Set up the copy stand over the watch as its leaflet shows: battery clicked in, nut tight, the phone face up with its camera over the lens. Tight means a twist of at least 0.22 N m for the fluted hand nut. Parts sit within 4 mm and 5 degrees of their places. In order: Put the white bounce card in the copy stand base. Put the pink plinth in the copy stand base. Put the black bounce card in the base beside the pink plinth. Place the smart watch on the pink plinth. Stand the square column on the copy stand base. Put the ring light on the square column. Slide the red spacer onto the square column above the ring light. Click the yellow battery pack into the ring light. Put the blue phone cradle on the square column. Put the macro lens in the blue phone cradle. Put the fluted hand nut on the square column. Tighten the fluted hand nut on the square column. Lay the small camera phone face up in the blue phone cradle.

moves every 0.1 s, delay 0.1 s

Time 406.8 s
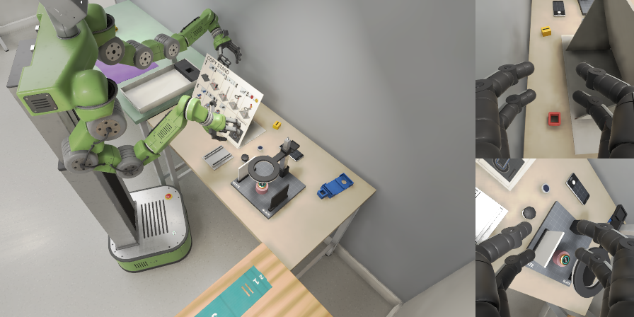C552 R492740473557579525582446482049t518468646i518533647m482533647r482467646e397731430 L495745602548556432418500442045t518530647i518469647m482469647r482531647e417710583

R499522499e501523500 L499521499e501522501
R499523498e501524500 L499522498e500522500
R499521498e501522501 L499520498e500521500
R499520499e501521500 L499519498e501521500
R499521499e501521501 L499520499e501521501
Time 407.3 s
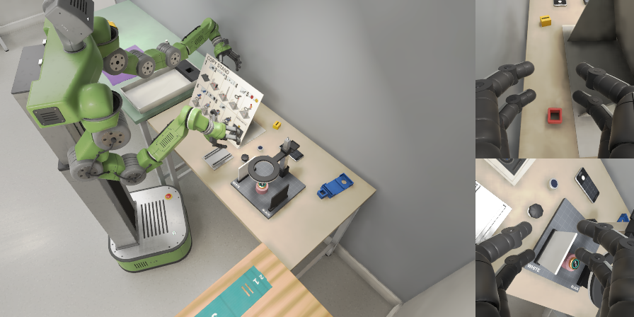C552 R492751472557579525582446482049t518468646i518533647m482533647r482467646e397743430 L495757602548556432418500442045t518530647i518469647m482469647r482531647e417722583

R499522499e501522500 L499521499e501521501
R500521499e501522501 L499520499e501521501
R500521499e501522501 L499521498e500521500
R499521499e501521500 L499520498e501520500
R499520499e501520500 L499519498e501520500
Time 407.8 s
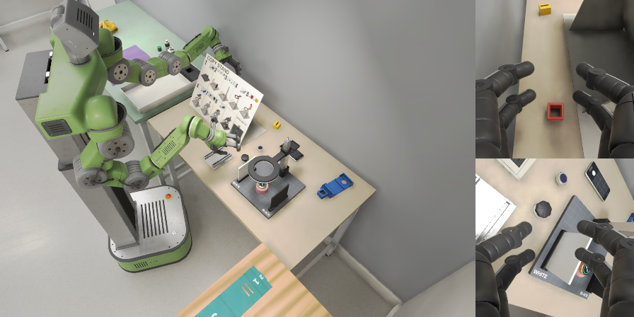C552 R492763473557579525582446482049t518468646i518533647m482533647r482467646e397754430 L495768602548556432418500442045t518530647i518469647m482469647r482531647e417733583

R499519499e501520500 L499517499e501519501
R499518498e502519501 L499517499e501519501
R499514498e503518501 L499514499e501518501
R499510499e503514501 L499509499e501514501
R500505499 L499504499e501508501
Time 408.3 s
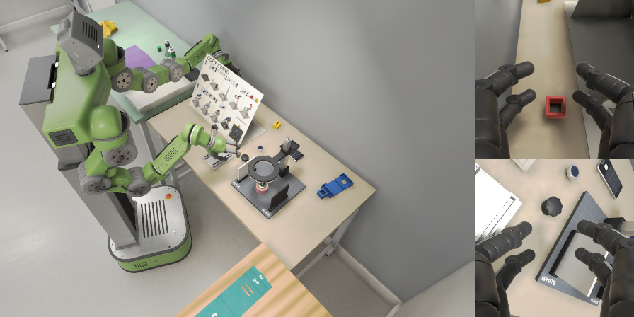C552 R492772472557579525582446482049t518468646i518533647m482533647r482467646e397764430 L495777602548556432418500443045t518530647i518469647m482469647r482531647e417744583

Le501502501
R499500499
L499499498
hold
hold
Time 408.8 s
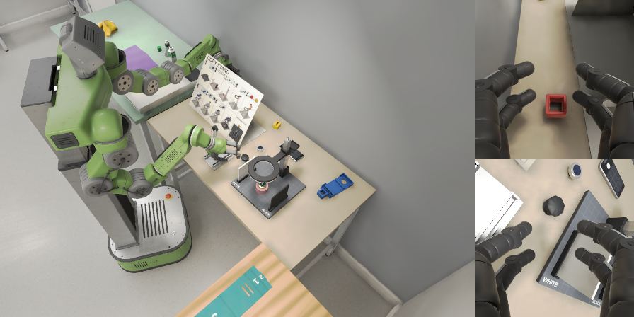C552 R492774472557579525582446482049t518468646i518533647m482533647r482467646e397766430 L495779602548556432418500442045t518530647i518469647m482469647r482531647e417746584

L498507498
L497518497
L497524497
L498524498
L499517499
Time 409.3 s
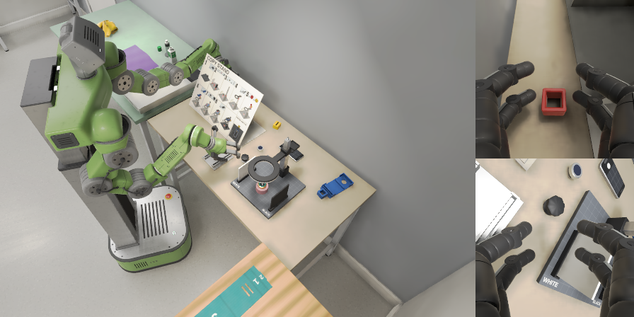C552 R492774472557579525582446482049t518468646i518533647m482533647r482467646e397766430 L494786601548556432418500443045t518530647i518469647m482469647r482531647e416748583

hold
hold
Lt500499500i500501500m500501500r500499500
Lt500493500i500506500m500506500r500494500
L499499499t500489500i500512500m500512500r500488500
Lt500490497i500514496m500514496r500486496
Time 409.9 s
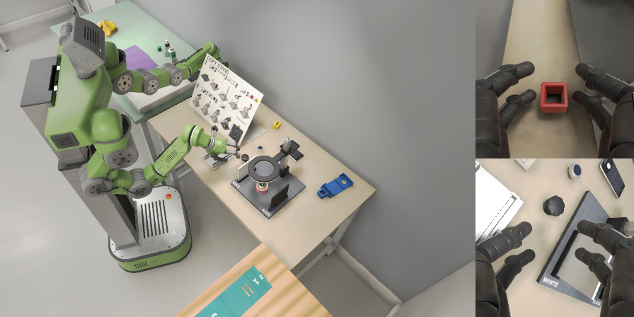C552 R492774472557579525582446482049t518468646i518533647m482533647r482467646e397766430 L494789601548556432418500442042t518529647i518471647m482471647r482529647e416749583

Lt500498500i500502500m500502500r500498500
Lt500498500i500502500m500501500r500499500
Lt500490497i500513496m500516495r500484495
Lt500478491i500531486m500533485r500467485
Lt500474487i500536479m500540478r500460478
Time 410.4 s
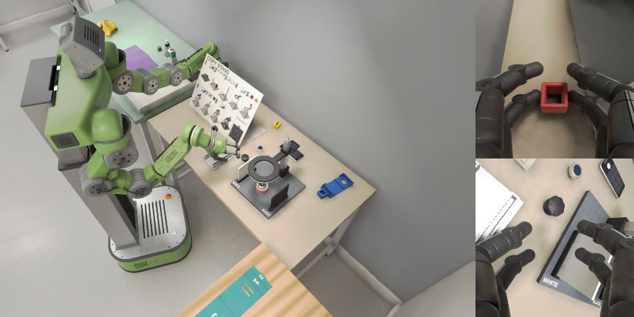C552 R492774472557579525582446482049t518468646i518533647m482533647r482467646e397766430 L494790601548556432418500442020t518518646i518482646m482478646r482522646e416749583

Lt500488494i500519490m500533484r500467484
Lt500512505i500484507m500502501r500498501
Lt500513505i500483507
Lm500503501r500497501
Lm500505500r500495500
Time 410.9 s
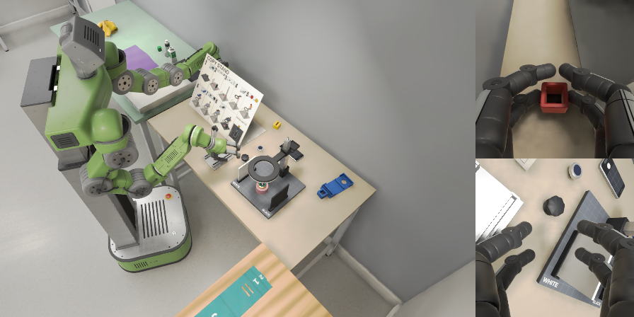C552 R492774472557579525582446482049t518468646i518533647m482533647r482467646e397766430 L494789601548556432418500442010t518515645i518489644m482478647r482522647e416749583

L499490499t500501500i500497501m500506499
L499475499r500494499
L499459500t500499500m500507498r500493498
L499447502499500499500
L500442502499499499500i500501500m500508497r500492497
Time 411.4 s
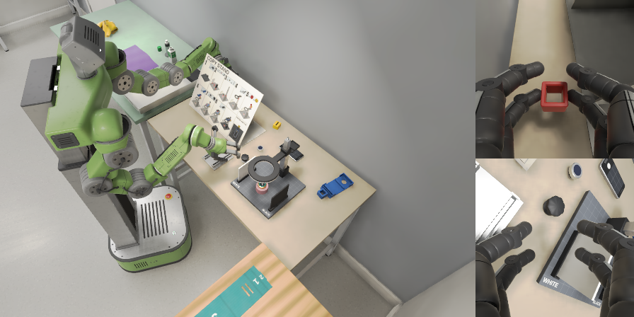C552 R492774473557579525582446482049t518468646i518533647m482533647r482467646e397766430 L494781602548556433418500442023t518520646i518480646m482478648r482522648e416747583

L501440500r500492497
L503441496499500500500m500509497r500491497
L506441491499500499500e506473502
L509444485499499499500m500510497r500490497e508479499
L512447479
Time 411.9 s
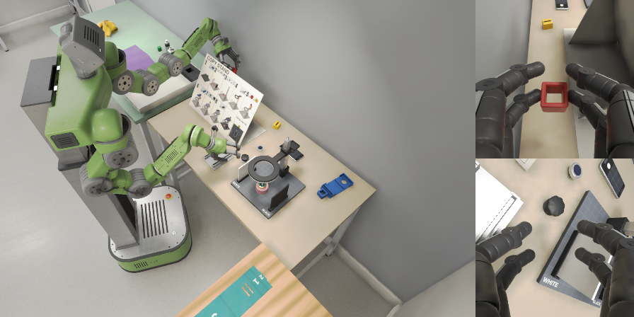C552 R492774473557579525582446482049t518468646i518533647m482533647r482467646e397766430 L495751601550555433419501441022t518519646i518481646m482478647r482522647e418734584

L515450472m500511497r500489496
L517455466499500499500
L519460461499499499500m500512496r500488496
L520465458
L521469454m500513496r500488496
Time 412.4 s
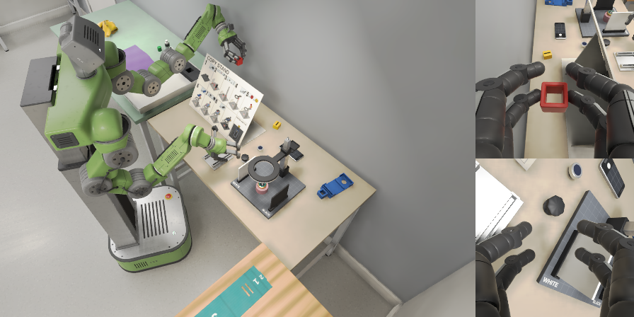C552 R492774472557579525582446482049t518468646i518533647m482533647r482467646e397766430 L504727587551554433420501440022t518519646i518481646m482478647r482521647e423726579

L522473452499499500500r500487496
L522476450m500514496
L522480449500499499500m500514495r500486495
L521483448500499499500m500515495e516503477
Re502501501 L521486447r500485495e518505476
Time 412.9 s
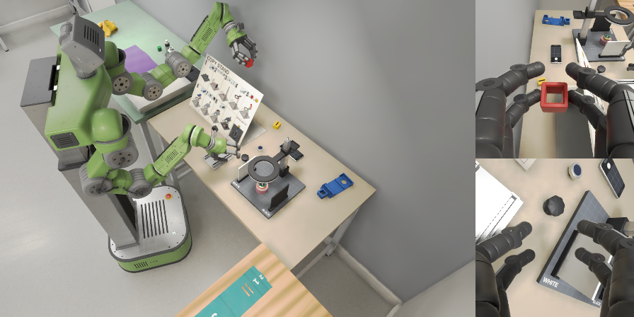C552 R492774472557579525582446482049t518468646i518533647m482533647r482467646e397766430 L515713562552554433421500439022t518519646i518481646m482478647r482521647e430723567

L521488446
L521490446500499499500m500516495
L520493446r500484495
L519495445500499500500m500517494
L519497445500499500500r500483495
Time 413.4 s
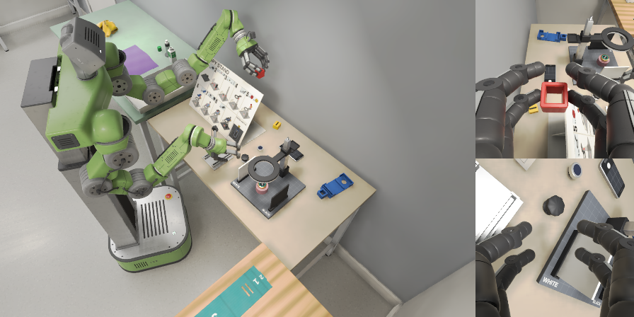C552 R492774472557579525582446482049t518468646i518533647m482533647r482467646e397766430 L526708534553553434422501438022t518519646i518481646m482478647r482521647e438725553

L519499445m500518494
L519501445501499499500
L518502445501498500500r500482494
L517505445m500519493
Re501499500 L516507445e510504469
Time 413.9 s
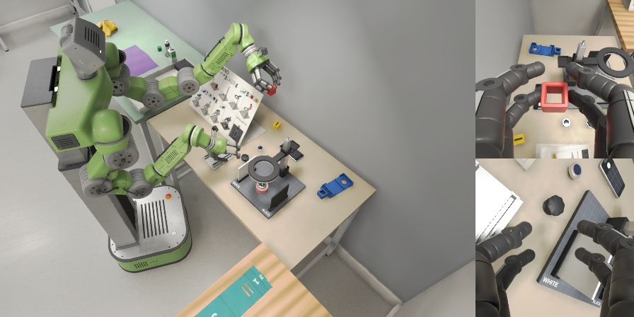C552 R492774472557579525582446482049t518468646i518533647m482533647r482467646e397766430 L536708505554554435423501436022t518519646i518481646m482479647r482521647e444724537

L516509445501499499500r500481493
L515511446m500520493r500480493
L514513446501499500500
L514517447501499500500
L513519452501498500500m500521492r500479492
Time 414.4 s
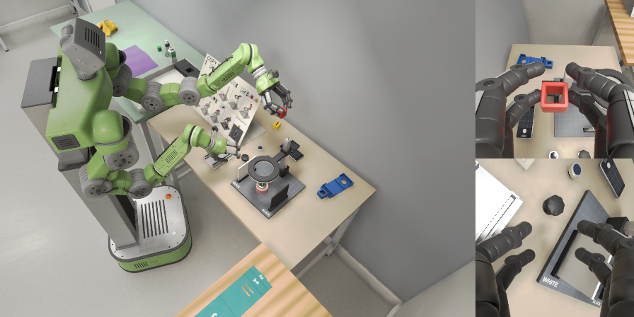C552 R492774472557579525582446482049t518468646i518533647m482533647r482467646e397766430 L544713477554555437424501436022t518519646i518481646m482479647r482521647e448724520

L511519459
L508515471
L503508487m500522492r500478492
hold
Lr500477492
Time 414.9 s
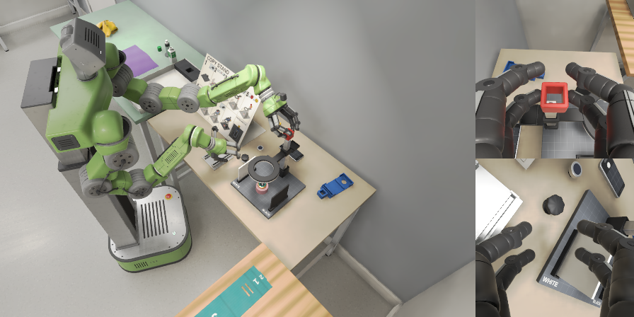C552 R492774472557579525582446482049t518468646i518533647m482533647r482467646e397766430 L549722458555556438425501434022t518519646i518481646m482479647r482521647e449724510

Lr500477491
Lm500523491
Lr500476491
L498499502m500524491
hold
Lr500476490
